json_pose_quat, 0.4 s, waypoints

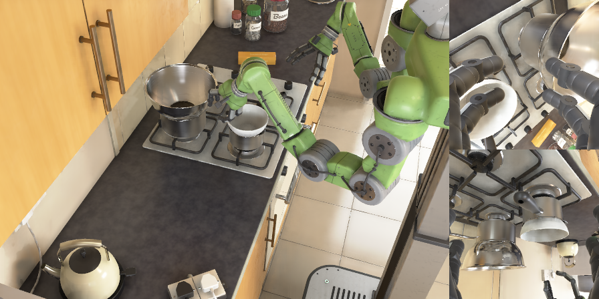R 411 -401 222, 43 48 -76, -74 67 0, 126, tips 18 -74 147, 18 74 146, -18 74 146, -18 -74 146. L 608 -30 272, 52 -25 -82, 75 -33 57, 39, tips 18 28 147, 18 -28 146, -18 -28 147, -18 28 147. Camera 166 1191 1316, 24 -69 -69, -94 -33 0
{"right": {"position": [0.411, -0.401, 0.222], "rotation": [0.313, -0.383, 0.858, 0.140], "gripper": 0.126, "thumb": [0.018, -0.074, 0.147], "index": [0.018, 0.074, 0.146], "middle": [-0.018, 0.074, 0.146], "ring": [-0.018, -0.074, 0.146]}, "left": {"position": [0.608, -0.030, 0.272], "rotation": [0.256, 0.800, 0.519, 0.158], "gripper": 0.039, "thumb": [0.018, 0.028, 0.147], "index": [0.018, -0.028, 0.146], "middle": [-0.018, -0.028, 0.147], "ring": [-0.018, 0.028, 0.147]}}

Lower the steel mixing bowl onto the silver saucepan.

{"right": {"position": [0.410, -0.402, 0.222], "rotation": [0.312, -0.383, 0.858, 0.139], "thumb": [0.018, -0.075, 0.147], "ring": [-0.018, -0.074, 0.147]}, "left": {"position": [0.607, -0.029, 0.270], "rotation": [0.261, 0.798, 0.518, 0.161], "gripper": 0.041, "thumb": [0.018, 0.027, 0.146], "index": [0.018, -0.029, 0.146], "middle": [-0.018, -0.029, 0.147], "ring": [-0.018, 0.027, 0.146]}}
